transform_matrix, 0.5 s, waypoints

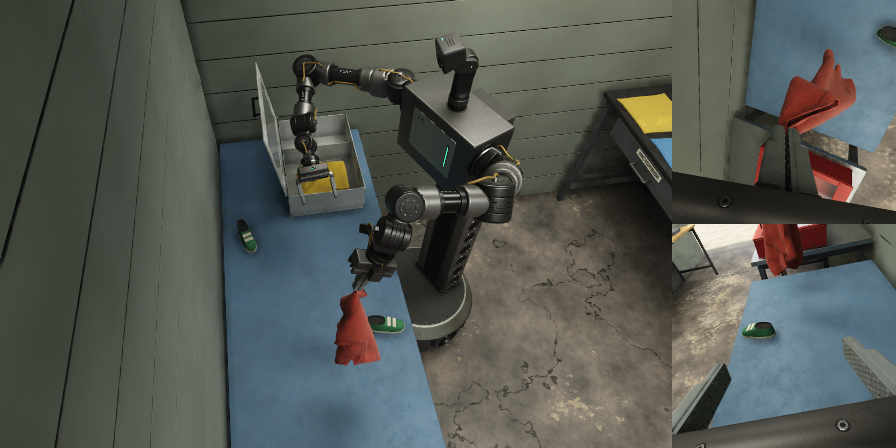R 490 -151 351, 25 86 -45, 96 -28 0, 109. L 673 352 615, 37 -8 -93, -84 39 -37, 2. Base. Camera 1086 885 1772, -33 -51 -80, -84 54 0
right matrix: 0.126 0.960 0.249 0.490 0.434 -0.279 0.856 -0.151 0.892 0.000 -0.452 0.351; gripper: 0.109
left matrix: -0.394 -0.842 0.369 0.673 -0.916 0.393 -0.082 0.352 -0.076 -0.370 -0.926 0.615; gripper: 0.002
base: 0.000 0.000 0.000

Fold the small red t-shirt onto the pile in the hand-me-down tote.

right matrix: 0.126 0.960 0.249 0.492 0.434 -0.279 0.857 -0.157 0.892 0.000 -0.452 0.341
left matrix: -0.409 -0.833 0.372 0.652 -0.906 0.420 -0.054 0.282 -0.112 -0.359 -0.927 0.625; gripper: 0.000
